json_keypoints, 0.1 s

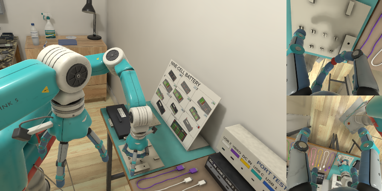R 345 -239 329, 0 0 -100, 0 100 0, 126, tips 0 -73 123, 72 0 123, 0 72 123, -72 0 123. L 486 11 53, -1 0 -100, 100 -3 -1, 8, tips 0 11 110, 80 0 119, 0 -11 110, -79 0 120. Base. Camera 484 -544 699, 1 85 -53, 99 6 11
{"right": {"points": [344.9, -238.6, 449.2, 344.6, -311.6, 329.2, 344.6, -165.5, 329.2], "thumb": [0.0, -72.6, 123.2], "index": [72.4, 0.0, 123.3], "middle": [0.0, 72.4, 123.3], "ring": [-72.4, 0.0, 123.3]}, "left": {"points": [486.7, 10.3, 173.4, 500.1, 10.4, 53.4, 471.8, 11.2, 53.5], "thumb": [0.0, 11.0, 110.3], "index": [80.4, 0.0, 119.0], "middle": [0.0, -10.8, 110.5], "ring": [-79.3, 0.0, 119.9]}, "base": [0.0, 0.0, 0.000]}

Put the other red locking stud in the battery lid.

{"right": {"points": [344.9, -238.1, 449.3, 344.8, -311.1, 329.3, 344.8, -165.0, 329.3]}, "left": {"points": [471.8, 59.8, 175.3, 480.8, 61.2, 55.2, 460.9, 59.3, 55.3], "thumb": [0.0, 5.6, 107.2], "index": [77.2, 0.0, 120.8], "middle": [0.0, -2.6, 104.9], "ring": [-74.9, 0.0, 121.7]}}
